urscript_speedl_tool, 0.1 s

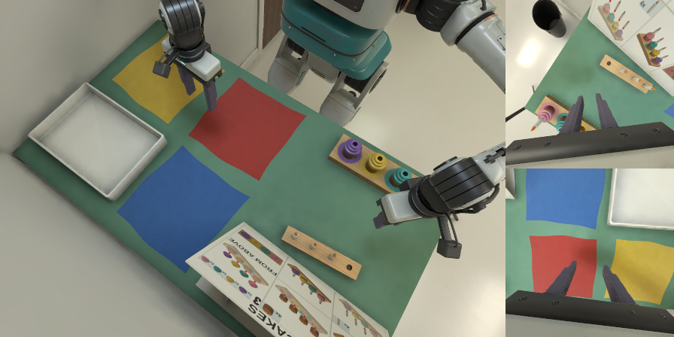R -129 675 462, -1 100 0, -77 -1 64, 64. L 299 676 143, 1 100 0, -98 1 -18, 30. Base. Camera 1590, 0 93 37, 100 0 0

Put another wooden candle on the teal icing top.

speedl(in_tool([0.000, 0.000, 0.000, 0.00, 0.00, 0.00]), a=5) # right
rq_move(128) # right
speedl(in_tool([0.073, 0.181, 0.035, 0.00, 0.00, 0.00]), a=5) # left
rq_move(195) # left
set_base([0.000, 0.000, 0.00])
